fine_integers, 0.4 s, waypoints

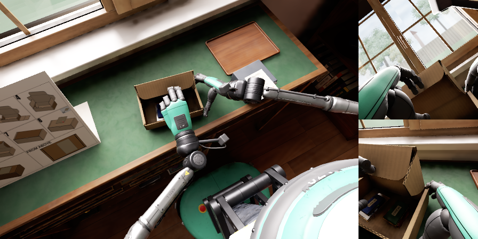R 462 -10 815, 7 64 -77, 99 -11 0, 96, tips 15 -27 113, 21 126 110, 4 122 114, -13 120 114, -28 115 94. L 460 76 905, 83 -12 -55, -55 7 -83, 45, tips 12 -9 124, 26 -71 125, 6 -66 124, -10 -41 66, -21 -39 60. Base. Camera 176 174 1476, 34 -12 -93, -45 -89 -5
46249,-981,81533,-19282,-17273,-6926,9600,1490,-2722,11339,2067,12584,11011,420,12191,11412,-1272,12016,11360,-2774,11539,9385,46049,7581,90522,-15293,17522,-9482,4511,1241,-853,12411,2579,-7110,12479,635,-6618,12371,-992,-4052,6617,-2113,-3924,5970,0,0,0

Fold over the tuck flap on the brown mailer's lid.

46216,-789,81503,-19184,-17454,-6884,9600,1482,-2823,11224,2118,12240,11233,419,12195,11405,-1279,12012,11366,-2803,11711,9220,46408,7848,90122,-15444,17521,-9325,4366,1233,-862,12411,2574,-6602,12381,637,-6610,12375,-994,-4053,6560,-2086,-3928,5982,24,-38,-1
